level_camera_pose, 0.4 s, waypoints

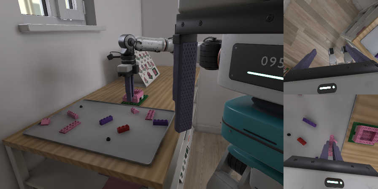R -65 299 790, 0 100 0, 35 0 94, 15. L 88 122 159, 0 100 0, -48 0 88, 128. Base. Camera 386, -1 34 94, 100 3 0
R484575447500600500535500594015 L522531290500600500452500588128 B500500500

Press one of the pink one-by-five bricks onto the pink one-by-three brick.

R483574471500600501536499593001
